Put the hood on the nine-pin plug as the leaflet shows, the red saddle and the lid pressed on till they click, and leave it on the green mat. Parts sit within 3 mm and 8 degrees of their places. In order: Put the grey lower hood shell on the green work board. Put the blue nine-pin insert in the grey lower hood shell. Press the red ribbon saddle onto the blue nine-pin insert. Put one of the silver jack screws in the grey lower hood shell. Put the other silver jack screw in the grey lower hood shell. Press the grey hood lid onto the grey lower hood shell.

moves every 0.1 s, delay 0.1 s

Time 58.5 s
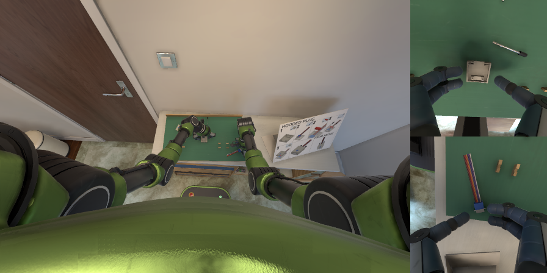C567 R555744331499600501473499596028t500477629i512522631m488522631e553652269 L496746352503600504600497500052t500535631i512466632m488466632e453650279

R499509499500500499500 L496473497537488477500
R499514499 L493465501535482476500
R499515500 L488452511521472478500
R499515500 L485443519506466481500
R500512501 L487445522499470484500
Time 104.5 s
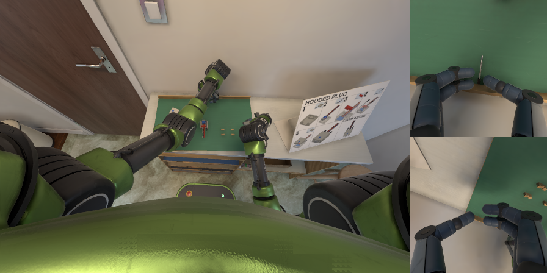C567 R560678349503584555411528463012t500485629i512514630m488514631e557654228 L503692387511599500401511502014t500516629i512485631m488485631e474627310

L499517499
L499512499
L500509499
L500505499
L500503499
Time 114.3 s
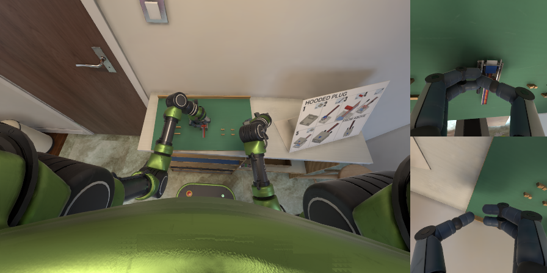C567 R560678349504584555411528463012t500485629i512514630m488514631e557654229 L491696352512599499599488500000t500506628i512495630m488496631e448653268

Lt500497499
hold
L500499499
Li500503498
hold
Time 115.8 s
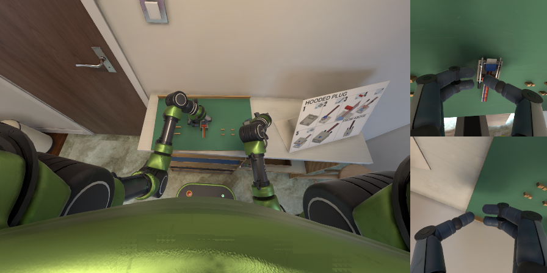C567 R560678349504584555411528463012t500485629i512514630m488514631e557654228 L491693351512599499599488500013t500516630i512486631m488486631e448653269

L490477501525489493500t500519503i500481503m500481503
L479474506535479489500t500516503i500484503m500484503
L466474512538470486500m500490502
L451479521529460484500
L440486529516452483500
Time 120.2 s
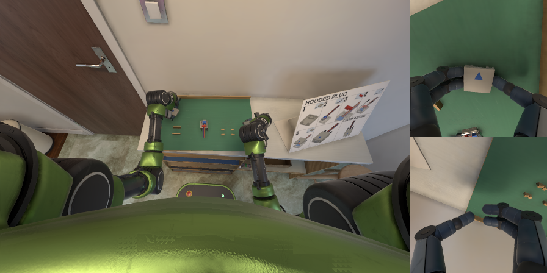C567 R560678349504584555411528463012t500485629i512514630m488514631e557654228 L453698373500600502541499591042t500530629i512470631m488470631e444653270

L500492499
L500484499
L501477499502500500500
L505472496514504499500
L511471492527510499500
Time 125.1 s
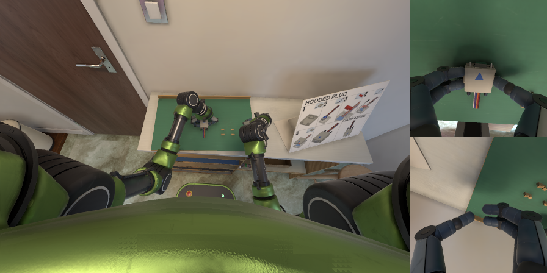C567 R560678349503584555411528463012t500485629i512514630m488514631e557654229 L496698353499600499600501499042t500530629i512471630m488471630e451652272

L500507499
L499508499
L499509499
hold
L499507498
L499504498t500488496i500508499m500509499
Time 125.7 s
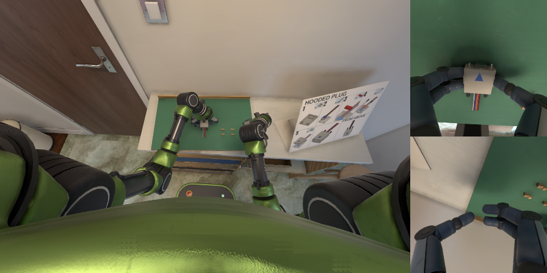C567 R560678349503583555411528463012t500485629i512514630m488514631e557654229 L497698353500600500600500499042t500530628i512471629m488471629e451652273

L499501498
hold
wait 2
L500499499
L500499499500500500500
hold
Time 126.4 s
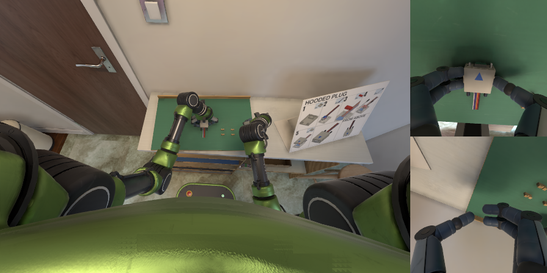C567 R560678349503584555411528463012t500485629i512514630m488514631e557654229 L497698353499600499600501499042t500530628i512471630m488471630e451652272

hold
L499500499t500491497m500508498
Lt500496499i500504499m500504499
Lt500501500i500499500m500499500
Lt500502500i500498500m500498500
Lt500502502i500497502m500497502
Lt500503503i500497503m500497503
Lt500502503
Lm500498502
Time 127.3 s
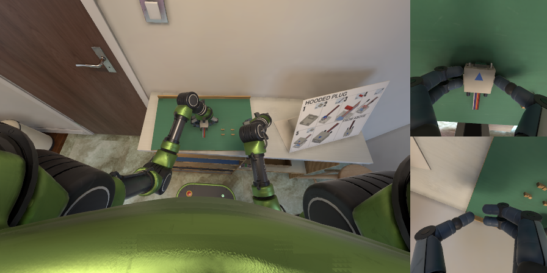C567 R560678349503584555411528463012t500485629i512514630m488514631e557654228 L496698352499600500600501499050t500534631i512467633m488467633e451652272

Li500499501m500499501
L500499499
L500496499t500502501
L500488499
L500479499
L499476498509501495500
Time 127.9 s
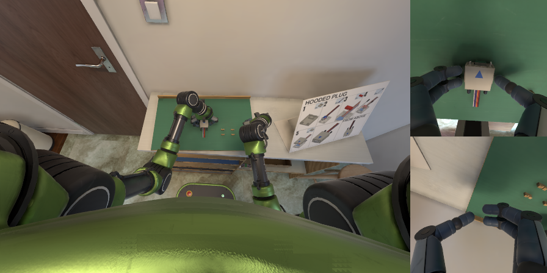C567 R560678349503584555411528463012t500485629i512514630m488514631e557654228 L496696352499600499600501499053t500535633i512465634m488465634e451652272

L497477495521502489500
L491477488534504483500
L484472480542506481500
L471470467535510488500
L460473456522512498500
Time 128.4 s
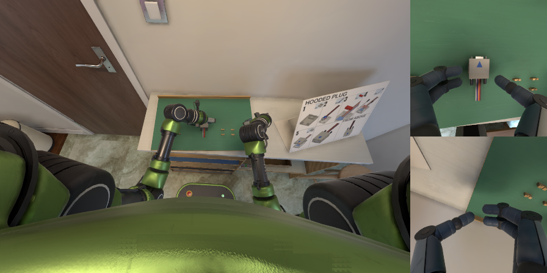C567 R560678349503584555411528463012t500485629i512514630m488514631e557654228 L494685349519591537598484490053t500535633i512465634m488465634e444655253

L460481455512511504500
L466490461507509505500
L478495474
L489498486502502502500
hold
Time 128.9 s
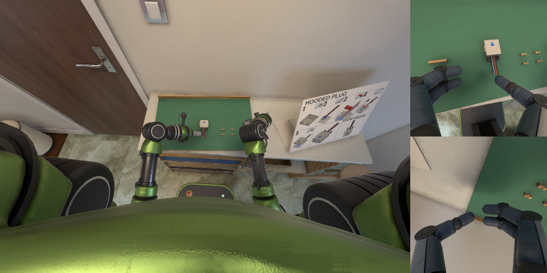C567 R560678349503584555411528463012t500485629i512514630m488514631e557654229 L480678334522584549596489475053t500535633i512465634m488465634e441652228

hold
hold
hold
hold
hold
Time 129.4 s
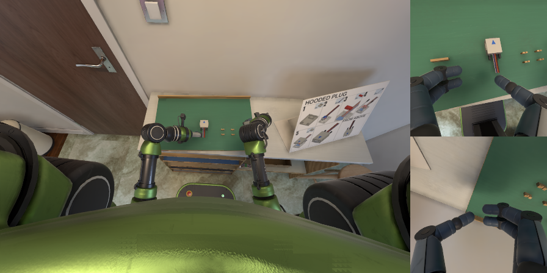C567 R560678349504584555411528463012t500485629i512514630m488514631e557654229 L479678333521584549596490475053t500535633i512465634m488465634e441652227

hold
hold
hold
hold
hold
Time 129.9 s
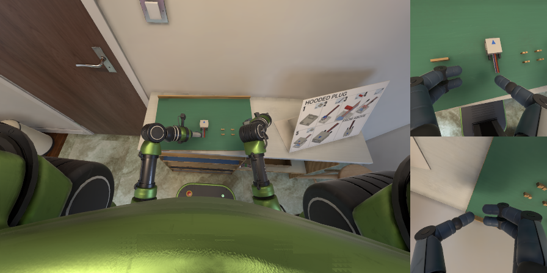C567 R560678349504584555411528463012t500485629i512514630m488514631e557654229 L479678333521584549596490475053t500535633i512465634m488465634e441652227

done
